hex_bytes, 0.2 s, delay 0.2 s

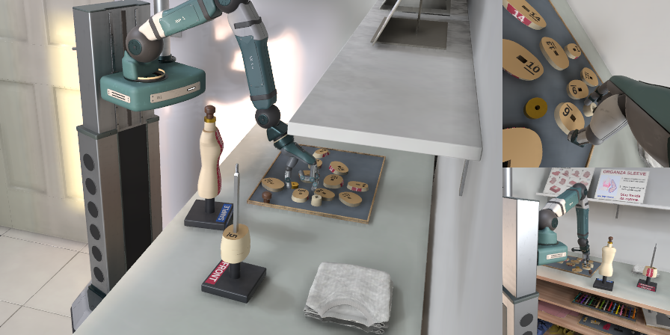R 177 816 1648, -2 98 -18, 98 -1 -19, 38, tips 15 10 124, 15 83 126, 6 44 74. Base. Camera 861, 1 42 91, 100 -3 0

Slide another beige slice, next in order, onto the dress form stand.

8008008008008008009A1800800800800800800800800800800800800
